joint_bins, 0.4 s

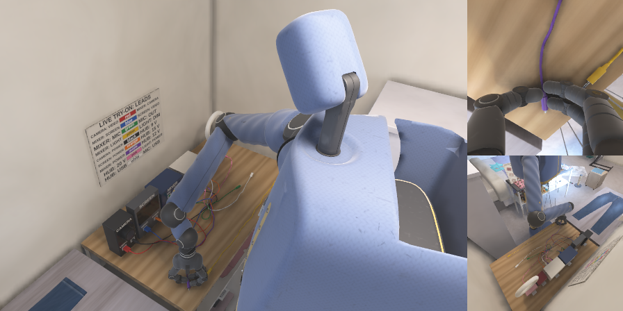R joints 52 45 -99 120 -68 -40 -42, 428 -183 3, 1 3 -100, -94 -35 -1, 2, tips 0 -15 158, 15 6 159, -15 14 160. Torso joints 914. Base. Camera 96 514 1234, 19 -76 -61, -96 -28 4

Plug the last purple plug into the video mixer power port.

132 129 129 134 120 130 136 0 128 127 128 128 128 128 128 128 128 128 128 128 128
